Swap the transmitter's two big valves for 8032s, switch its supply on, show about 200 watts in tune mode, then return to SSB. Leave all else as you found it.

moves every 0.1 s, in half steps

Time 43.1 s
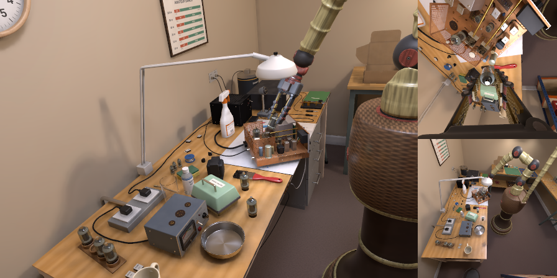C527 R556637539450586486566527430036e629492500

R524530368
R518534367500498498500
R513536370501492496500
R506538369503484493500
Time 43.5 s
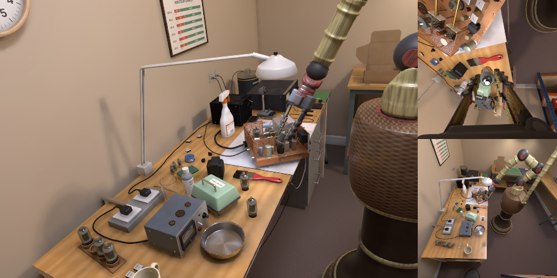C527 R560644513450586487566528430036e635494486

R500536370505474491500e490512467
R490532370508464488500
R478528372510454484500
R461524379513444484500e416500486
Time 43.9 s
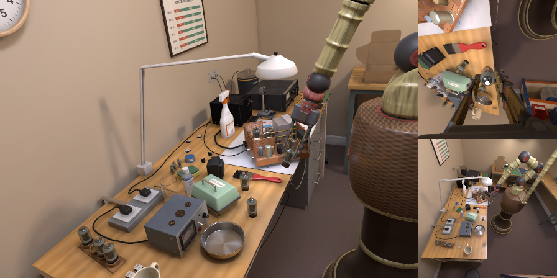C527 R559651487461591483582525448036e631496479

R444522394515438481500
R431524428513440484500e382512487
R428530455511446484500e387528491
R423538487514452486500e396544495
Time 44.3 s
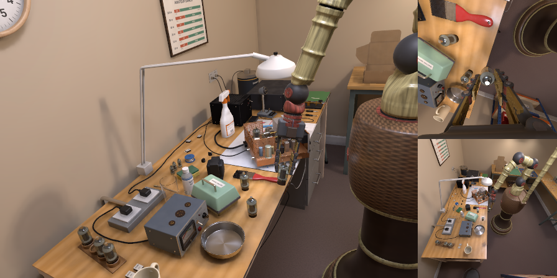C527 R547658470481596481598517486036e608497477

R420546520518458485500
R420558544521462482500
R428564557526472484500
R444564554526484487500
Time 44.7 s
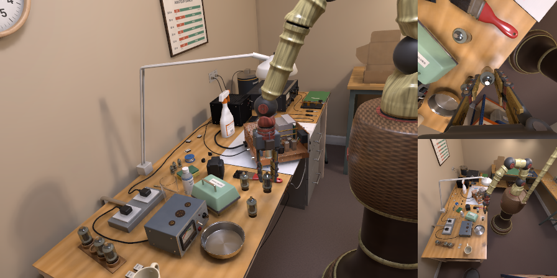C527 R531669476497600491599504513036e584507477

R473560533519494495500
R494546513512498500518
R504530501
R502514502
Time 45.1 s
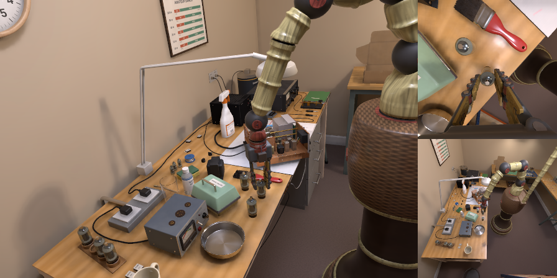C527 R527679481501600500599499517036e576516476

R502504502
hold
R502498500
hold
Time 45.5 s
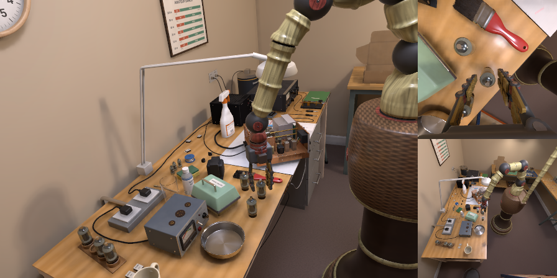C527 R527680481500600500599500517054e575517477

hold
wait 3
R505496503
R505496505
hold
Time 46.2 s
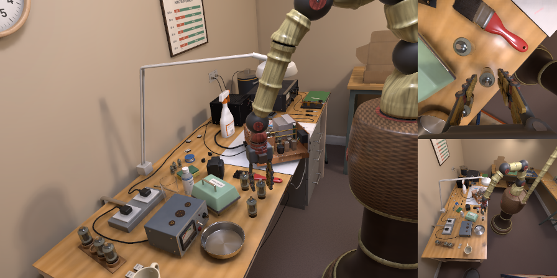C527 R528680481500600500599500517054e576517477

hold
R502498502
hold
R502494502
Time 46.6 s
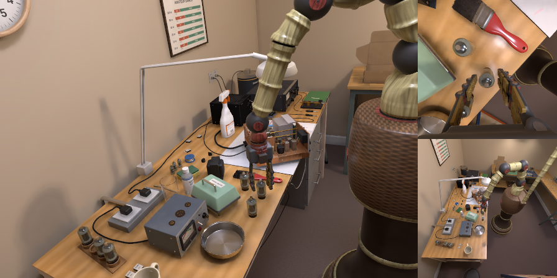C527 R528681481500600500599500517054e575517477

R502468500
R500438502
R491424510498500498500
R486434523499500494500
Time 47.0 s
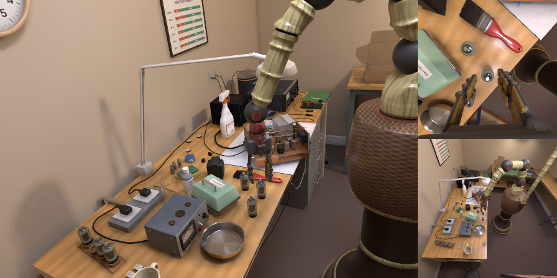C527 R527670482500600500599500517054e579510477

R463456547
R444474564500500498500
R441488569500500502500
R447494560501500504500
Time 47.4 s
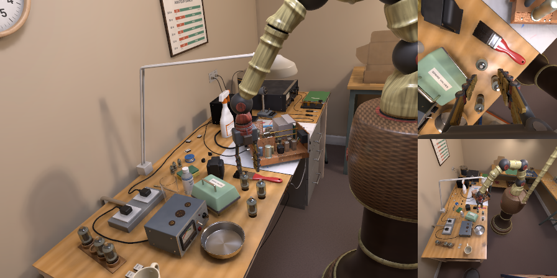C527 R516666494501600500599499517054e577510483

R466494540
R484494523
R495496509
hold
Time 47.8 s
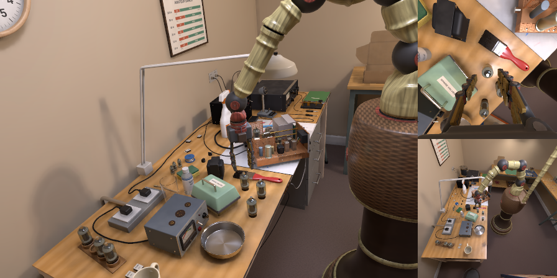C527 R512665498501600500599499517054e575512486

hold
hold
R504518499500500502500
R504540497
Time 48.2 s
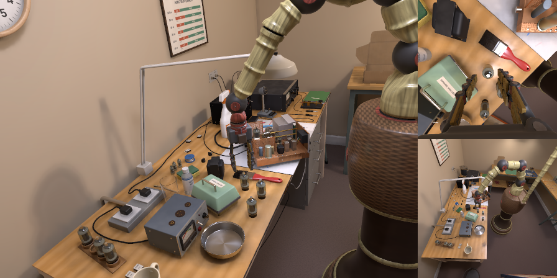C527 R512668498500600500599500517054e575513486

R506554497
R502550498500500502472
R502542500
R504532499
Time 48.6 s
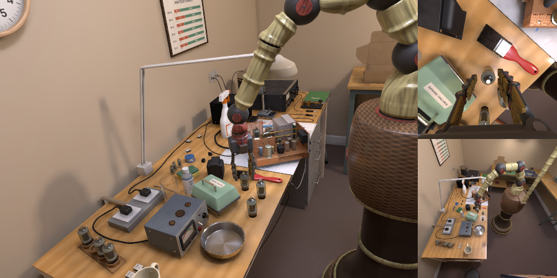C527 R512678498500600500599500517054e571520486

R504516501
hold
hold
hold
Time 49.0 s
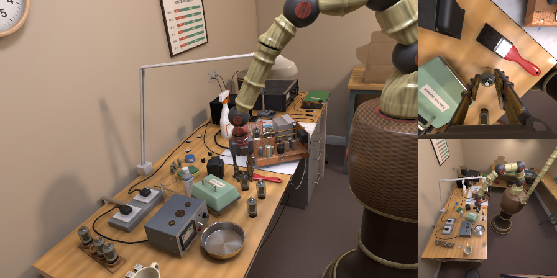C527 R512680498499600500599501517037e570522486

hold
hold
hold
R504472501
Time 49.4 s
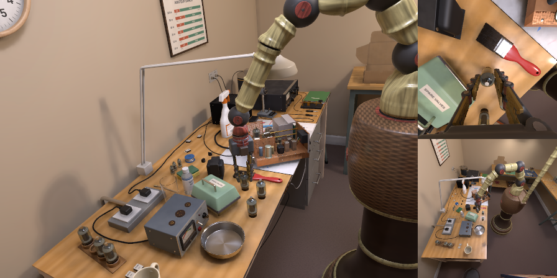C527 R512680498499600500599501517036e570522486

R508448501502500500500
R525428502514498502500
R551426502527496504500
R578420505534492508500
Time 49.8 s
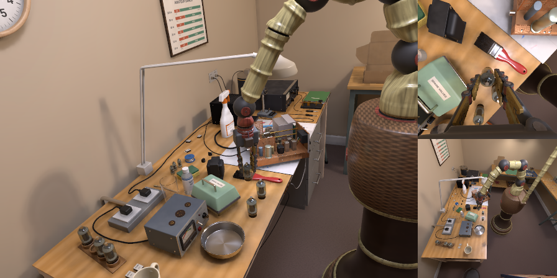C527 R518667498497599512598501519036e577511482

R597416508533486513500
R608418514527486514500
R613424524521490515500
R615434535516498513500
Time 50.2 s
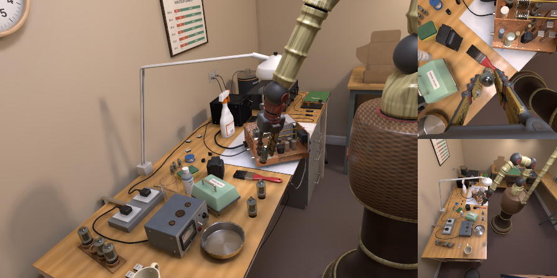C527 R539651501484595528596508527036e602497476

R619442545513502514500
R619450559511510514500
R619456571509516515500
R618462586508524513500
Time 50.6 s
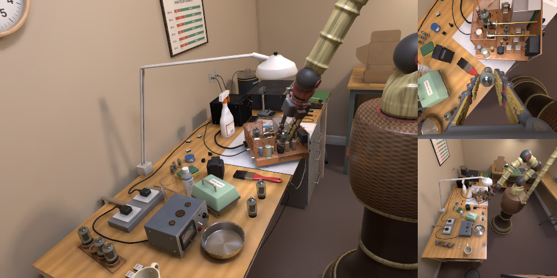C527 R562642514476591535596517521036e631492475

R607464596506530511500
R595462606505534507500
R586458611503536506500
R573452618500538502500
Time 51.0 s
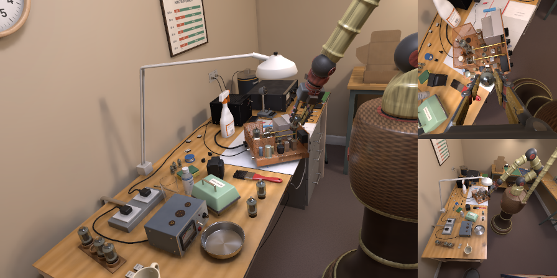C527 R580635534479589541597523500036e646489474

R561448624498540502500
R538448631496538501500
R515454635494534501500
R481466631492526501500
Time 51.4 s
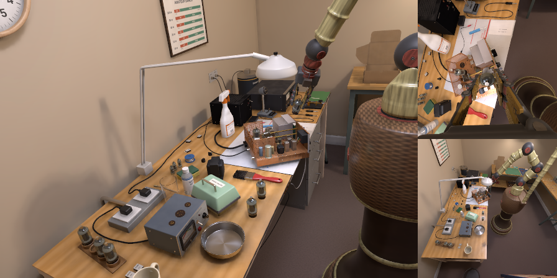C527 R585626560488590541594523476036e639480484

R455482619492520501500
R432494605492514499500
R414506590489510498500
R399516576488506498500
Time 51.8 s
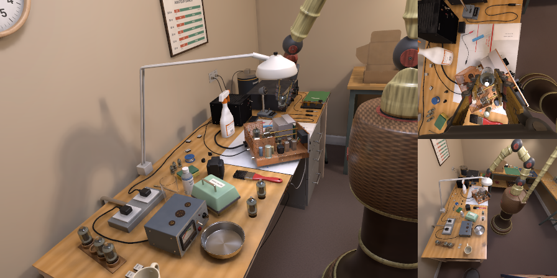C527 R570626580493594534592519466036e621478505

R390526557483502497500
R387534541479498495500
R387544527472494492500
R392554518466492492500
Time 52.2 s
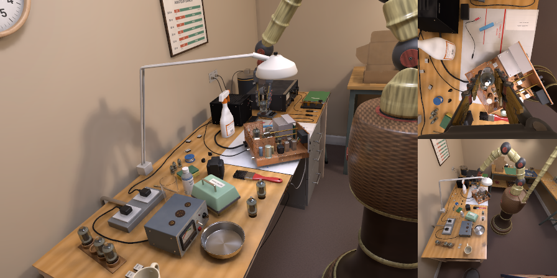C527 R547635588498598518593508465036e603488521

R412564509464492494500
R440570504471494497500
R474572500482496501500
R494564499
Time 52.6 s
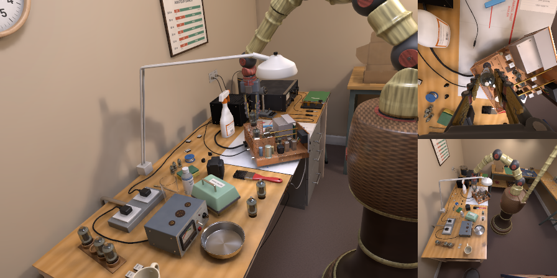C527 R536649589501600499595499467036e590505534

R504546497
R503526495
R502508498
hold
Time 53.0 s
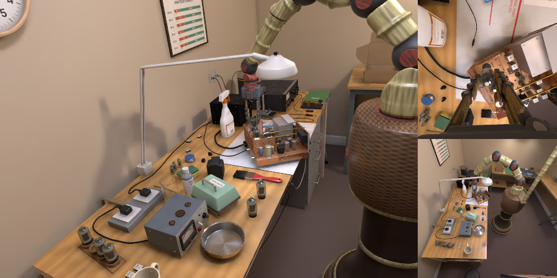C527 R536655589500600500595500467036e589510536

hold
hold
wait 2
R501494496
R499494494
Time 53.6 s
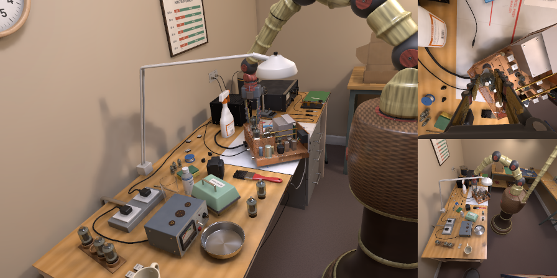C527 R536655589500600500595500467036e589510536

hold
hold
hold
R500518500
R498538500500498500500
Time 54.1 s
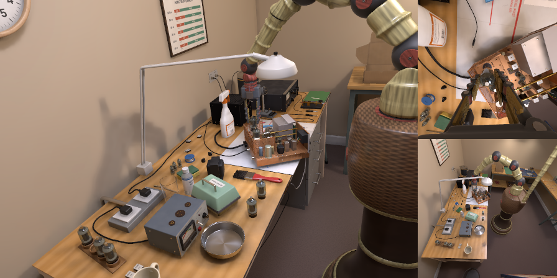C527 R536656589500600500595500467036e588510536

R498550498
R498542498
R502530498
R504518497
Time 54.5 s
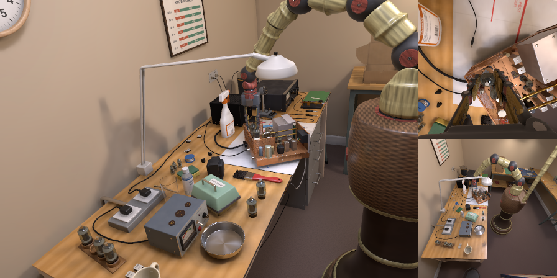C527 R535665589500600499595499468036e586517538

R502510498
R501516496
R501522496
R501526496
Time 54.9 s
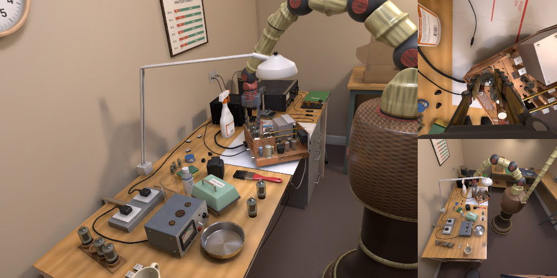C527 R535666589500600500595500468036e585519539

R502520498
R500510498
R500500498
R500492498
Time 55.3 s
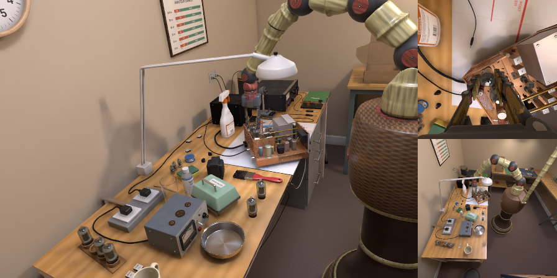C527 R536666589500600500595500468036e585519539

R500490498
hold
hold
R503494495
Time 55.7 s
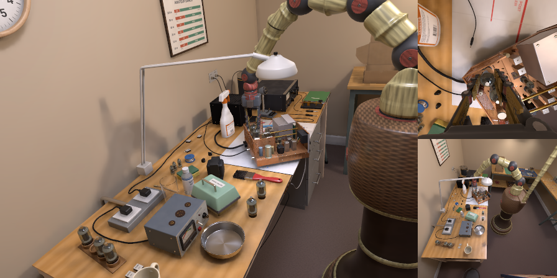C527 R536666589500600500595500468036e586518538

hold
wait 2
R502496498500500500500
hold
hold
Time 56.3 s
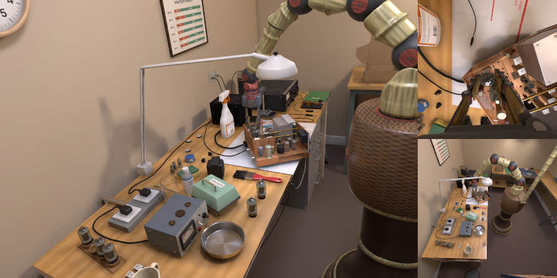C527 R536666589499600500595501468036e586517538

hold
hold
R501496496500500500510
R501496496500500500508
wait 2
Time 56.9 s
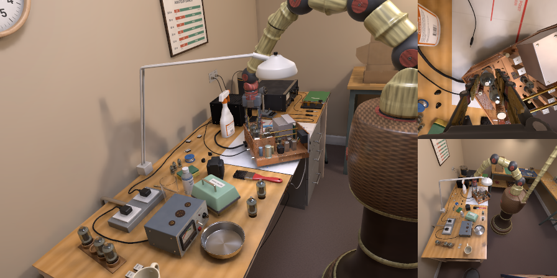C527 R536666589499600500595501468044e586517538

hold
hold
R500478500
R500448500500500498500
R498420502498504500500
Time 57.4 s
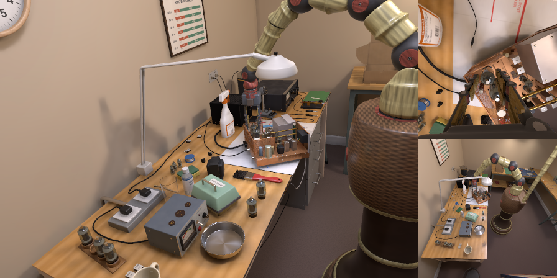C527 R536662589500600500595500468044e587515538

R500414502494514503500
R504428510489532508463
R505452517480554514500
R508476525472576517500
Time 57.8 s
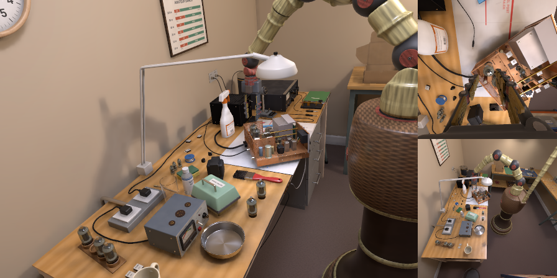C527 R536648591494600493586502449044e592507538

R507488531465590520500
R508492535461596523500
R506494537460598525500
R509498539459598523500
